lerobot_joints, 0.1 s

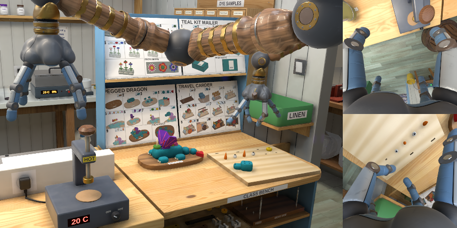R joints 87 96 -120 115 82 -60 60, 479 -550 1031, 0 1 -100, 85 -52 0, 38, tips 0 -29 179, 140 0 163, -1 29 179, -146 0 158. L joints -24 76 70 98 -77 -111 21, 675 449 1257, 0 0 -100, 0 -100 0, 195, tips 0 110 179, 110 0 179, 0 -110 179, -110 0 179. Torso joints 522. Base. Camera -66 1056 1490, 51 -82 -26, -84 -54 4
{"right_j1.pos": 86.8, "right_j2.pos": 95.9, "right_j3.pos": -120.1, "right_j4.pos": 115.2, "right_j5.pos": 82.0, "right_j6.pos": -59.8, "right_j7.pos": 60.3, "right_grip.pos": 20, "right_thumb_x.pos": 0.0, "right_thumb_y.pos": -28.8, "right_thumb_z.pos": 178.9, "right_index_x.pos": 140.1, "right_index_y.pos": 0.0, "right_index_z.pos": 162.7, "right_middle_x.pos": -0.6, "right_middle_y.pos": 28.9, "right_middle_z.pos": 178.8, "right_ring_x.pos": -145.8, "right_ring_y.pos": 0.2, "right_ring_z.pos": 157.6, "left_j1.pos": -23.6, "left_j2.pos": 75.6, "left_j3.pos": 70.2, "left_j4.pos": 98.0, "left_j5.pos": -77.5, "left_j6.pos": -111.0, "left_j7.pos": 20.5, "left_grip.pos": 100, "left_thumb_x.pos": 0.0, "left_thumb_y.pos": 109.8, "left_thumb_z.pos": 178.8, "left_index_x.pos": 109.7, "left_index_y.pos": 0.0, "left_index_z.pos": 178.8, "left_middle_x.pos": 0.0, "left_middle_y.pos": -109.8, "left_middle_z.pos": 178.8, "left_ring_x.pos": -109.8, "left_ring_y.pos": 0.0, "left_ring_z.pos": 178.8, "t1.pos": 522.2, "forward.pos": 0.0, "left.pos": 0.0, "turn_left.pos": 0.0}

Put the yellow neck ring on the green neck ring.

{"right_j1.pos": 89.9, "right_j2.pos": 95.2, "right_j3.pos": -122.8, "right_j4.pos": 113.7, "right_j5.pos": 80.7, "right_j6.pos": -57.9, "right_j7.pos": 56.7, "right_grip.pos": 19, "right_thumb_x.pos": 0.0, "right_thumb_y.pos": -28.9, "right_thumb_z.pos": 178.9, "right_index_x.pos": 145.8, "right_index_y.pos": 0.0, "right_index_z.pos": 157.0, "right_middle_x.pos": -0.5, "right_middle_y.pos": 28.2, "right_middle_z.pos": 178.7, "right_ring_x.pos": -146.0, "right_ring_y.pos": 0.2, "right_ring_z.pos": 157.3, "left_j1.pos": -23.5, "left_j2.pos": 75.8, "left_j3.pos": 70.0, "left_j4.pos": 97.8, "left_j5.pos": -77.7, "left_j6.pos": -111.2, "left_j7.pos": 20.6, "left_grip.pos": 100, "left_thumb_x.pos": 0.0, "left_thumb_y.pos": 109.8, "left_thumb_z.pos": 178.8, "left_index_x.pos": 109.7, "left_index_y.pos": 0.0, "left_index_z.pos": 178.8, "left_middle_x.pos": 0.0, "left_middle_y.pos": -109.8, "left_middle_z.pos": 178.8, "left_ring_x.pos": -109.8, "left_ring_y.pos": 0.0, "left_ring_z.pos": 178.8, "t1.pos": 518.6, "forward.pos": 0.0, "left.pos": 0.1, "turn_left.pos": 0.0}
